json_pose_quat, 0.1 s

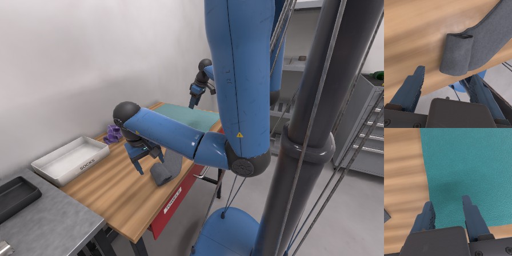R 405 -273 982, 34 1 -94, 2 -100 0, 44. L 324 190 943, 3 -22 -98, -47 -86 18, 70. Base. Camera -48 518 1361, 44 -74 -50, -87 -49 -4
{"right": {"position": [0.405, -0.273, 0.982], "rotation": [0.001, -0.985, -0.011, -0.173], "gripper": 0.044}, "left": {"position": [0.324, 0.190, 0.943], "rotation": [0.103, 0.964, -0.240, 0.040], "gripper": 0.070}, "base": [0.000, 0.000, 0.000]}

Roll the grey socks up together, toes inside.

{"right": {"position": [0.405, -0.273, 0.981], "rotation": [0.001, -0.985, -0.010, -0.172]}, "left": {"position": [0.325, 0.189, 0.940], "rotation": [0.118, 0.962, -0.241, 0.041]}}
